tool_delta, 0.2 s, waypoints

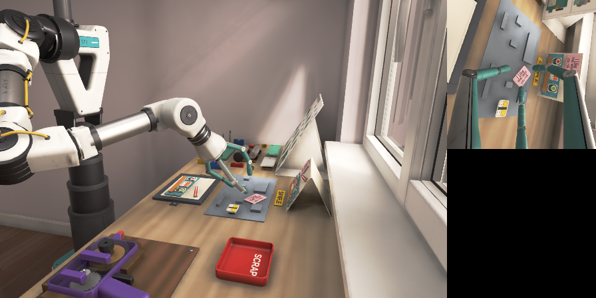R 53 336 842, 54 76 37, 81 -36 -46, 59, tips 0 -36 200, 31 17 199, -31 18 200. Base. Camera 395, 0 27 96, 100 1 0

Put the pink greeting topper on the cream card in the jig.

R498526524514505489501t500500500i500500500m500500500 B500500500
